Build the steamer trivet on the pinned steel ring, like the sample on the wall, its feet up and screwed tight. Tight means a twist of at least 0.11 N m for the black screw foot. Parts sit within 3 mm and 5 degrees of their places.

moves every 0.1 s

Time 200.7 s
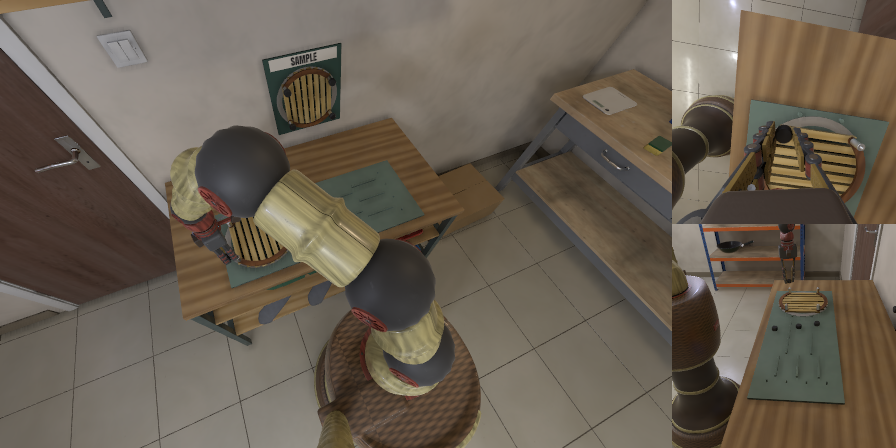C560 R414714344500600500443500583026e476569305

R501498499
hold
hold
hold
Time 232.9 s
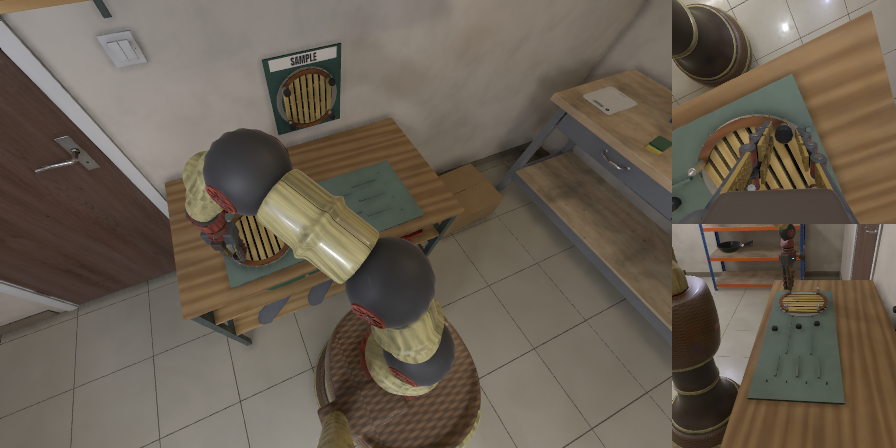C560 R418721346500600500401500489036e476573307

R501498499500446500500
R502498500501459500500
R502498500501474500500
R502498500500487500500
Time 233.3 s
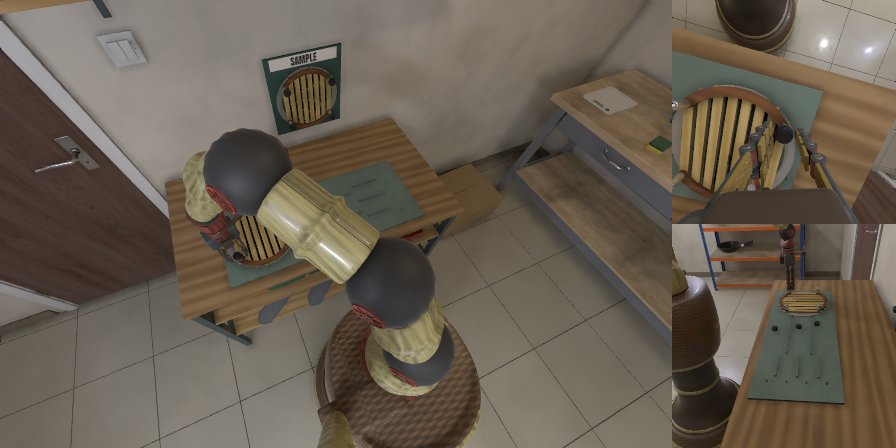C560 R418721346500600500425500434036e476572307

R501498500
hold
R501498499500501500485
hold
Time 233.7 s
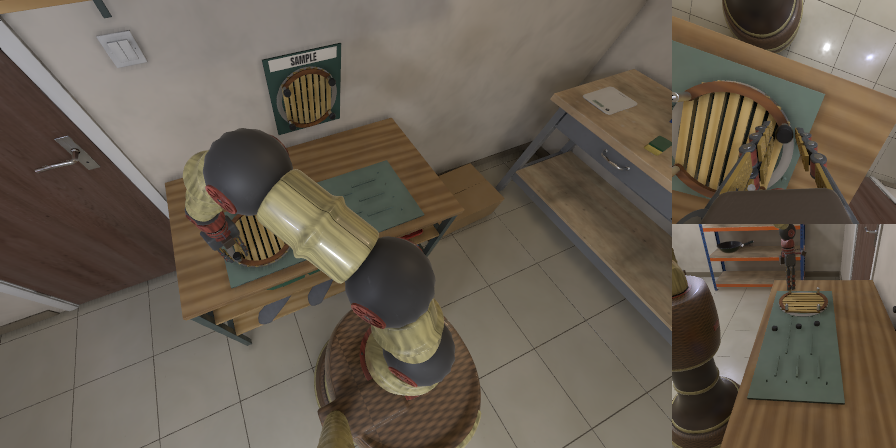C560 R418721346500600500428500431036e476573308

hold
hold
hold
hold
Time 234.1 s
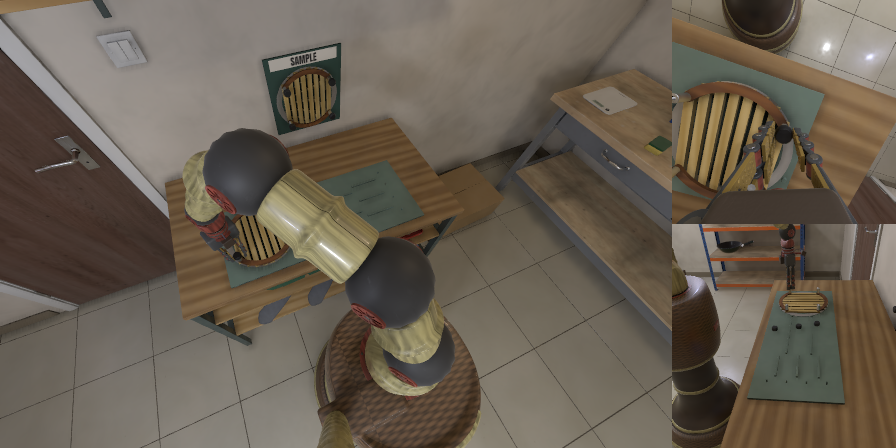C560 R418721346500600500427500431027e476573308

hold
hold
R501498500500501500500
R501499500500508501500
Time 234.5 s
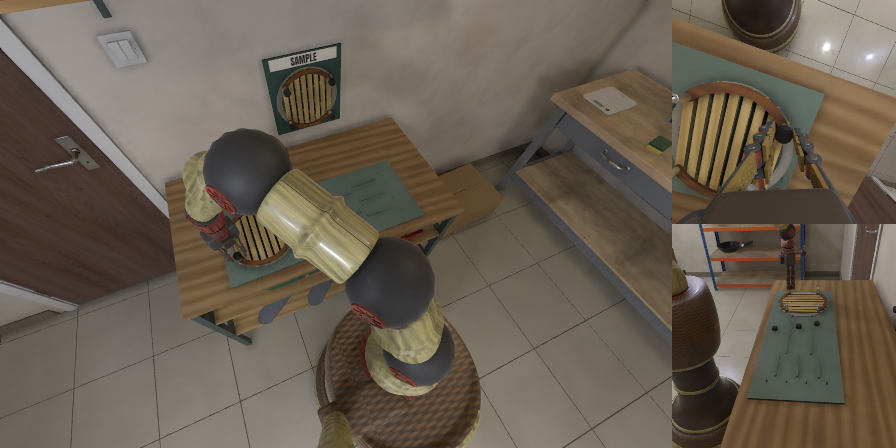C560 R418721346500600500427500432027e476573308

R501500500500517501500
R501500500500533500500
R501500500499548500500
R501500500499556501500
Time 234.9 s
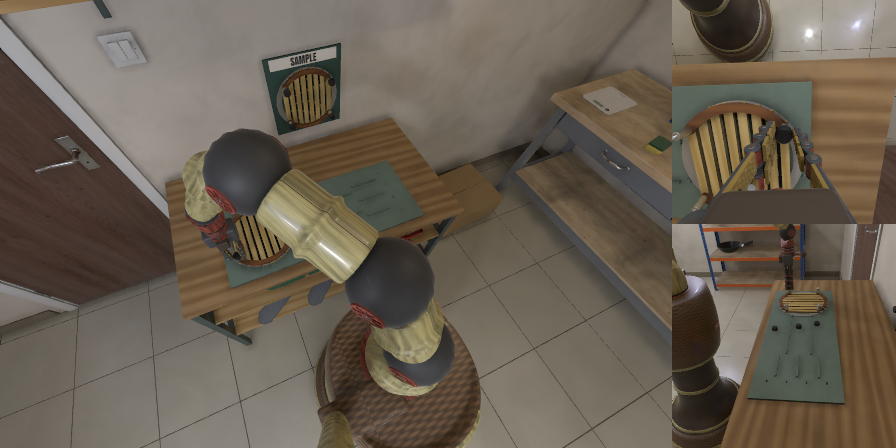C560 R418721347500600500404500471027e476573308

R501500500500557501500
R502500500500557501500
R502500499500558501500
R502500499500558501500
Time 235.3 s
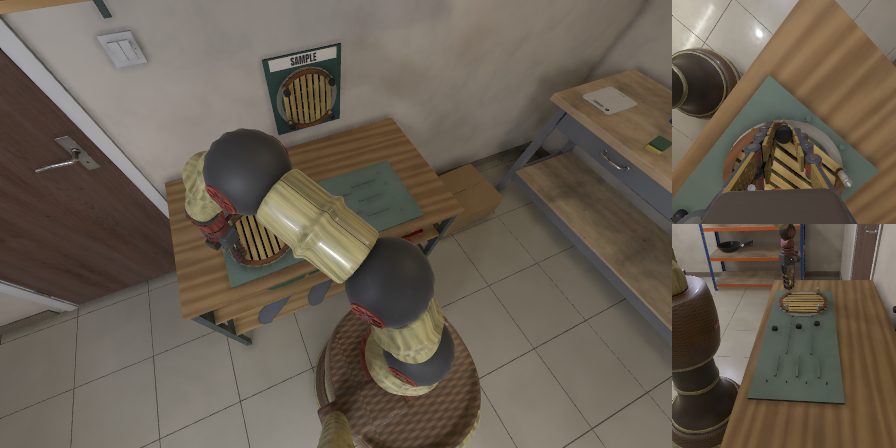C560 R418721347500600500414500551027e476573308

R502500499500557501500
R502500499499557501500
R502500499499557501500
R502500499500557501500
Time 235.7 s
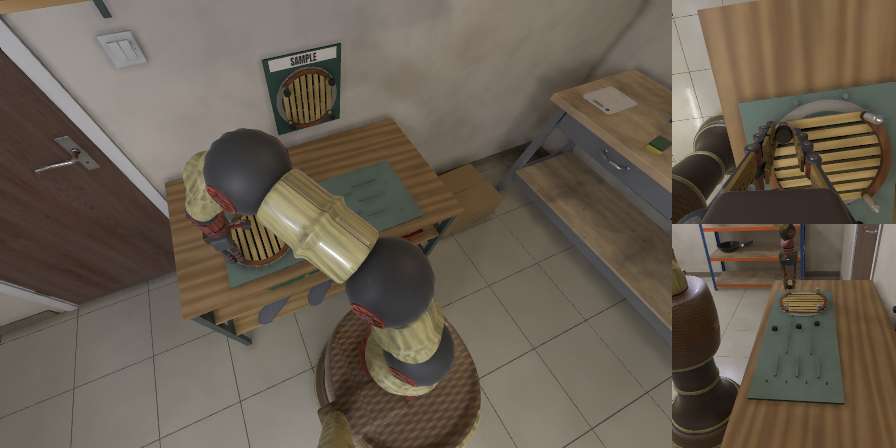C560 R418721347500600500481500598027e476573308

R501500499500557500500
R501500499499558500500
R501500499499558501500
R501500499499557501500
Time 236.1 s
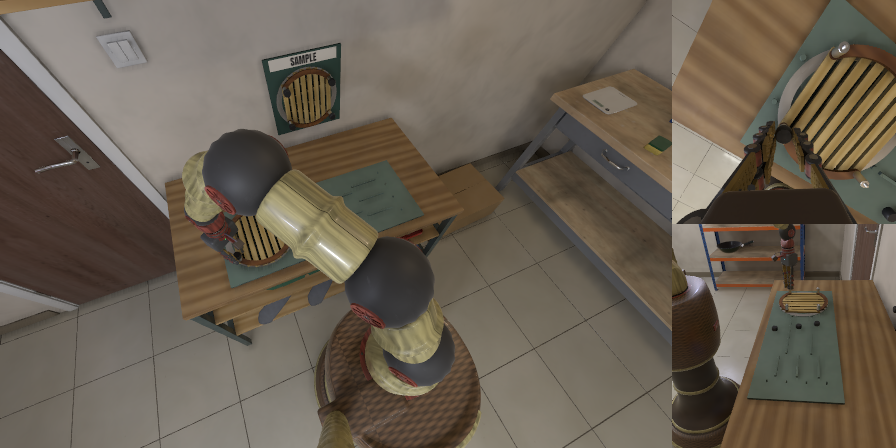C560 R418721347500600500560499580027e476573308

R501499499499557501500
R501499499499557501500
R501499499499557501500
R501499499500557502500
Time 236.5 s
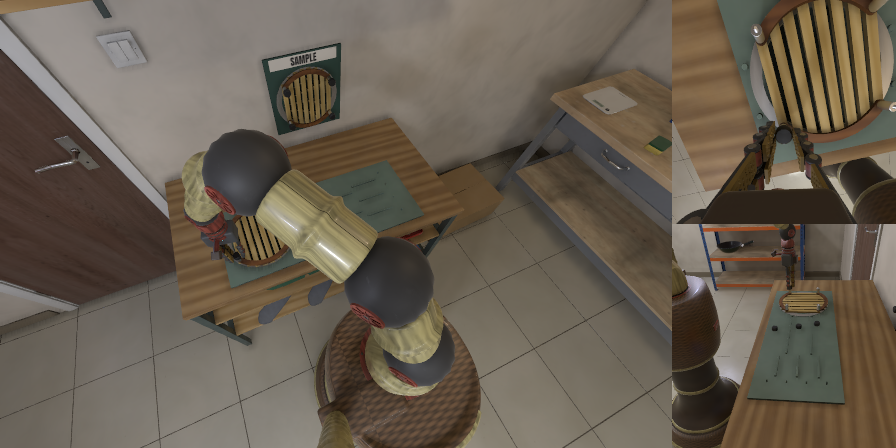C560 R418721346501600500600499509027e476573308

R501499499500557502500
R501499499500557502500
R501499500500557502500
R501499500500557501500
